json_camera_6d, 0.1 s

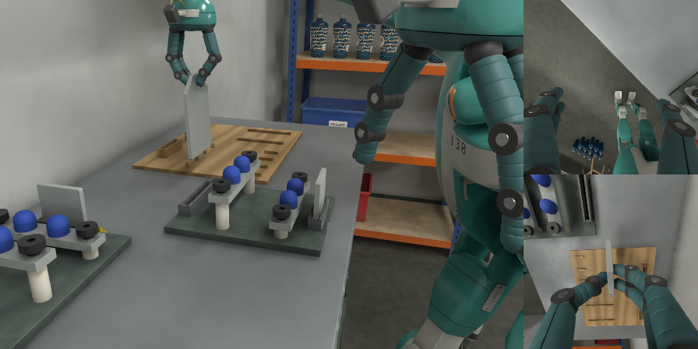R -127 -182 817, -1 93 37, -96 -10 25, 2, tips 0 -10 145, 12 9 146, -12 9 146. L 119 2 301, -1 93 36, -42 -34 84, 126, tips 0 75 145, 12 -74 147, -12 -74 147. Base. Camera 1180, 2 -93 -36
{"right": {"position": [-0.127, -0.182, 0.817], "rotation": [-0.269, 0.354, -0.896, -0.963, -0.104, 0.248], "gripper": 0.002, "thumb": [0.000, -0.010, 0.145], "index": [0.012, 0.009, 0.146], "middle": [-0.012, 0.009, 0.146]}, "left": {"position": [0.119, 0.002, 0.301], "rotation": [-0.906, 0.142, -0.399, -0.423, -0.336, 0.841], "gripper": 0.126, "thumb": [0.000, 0.075, 0.145], "index": [0.012, -0.074, 0.147], "middle": [-0.012, -0.074, 0.147]}, "base": [0.000, 0.000, 0.000]}

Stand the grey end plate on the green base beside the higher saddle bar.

{"right": {"position": [-0.119, -0.162, 0.762], "rotation": [-0.269, 0.351, -0.897, -0.963, -0.104, 0.248], "gripper": 0.000, "thumb": [0.000, 0.018, 0.128], "index": [0.012, -0.015, 0.134], "middle": [-0.012, -0.013, 0.134]}, "left": {"position": [0.119, 0.002, 0.300], "rotation": [-0.906, 0.141, -0.400, -0.424, -0.337, 0.841], "gripper": 0.126, "thumb": [0.000, 0.075, 0.145], "index": [0.012, -0.074, 0.147], "middle": [-0.012, -0.074, 0.147]}, "base": [0.000, 0.000, 0.000]}
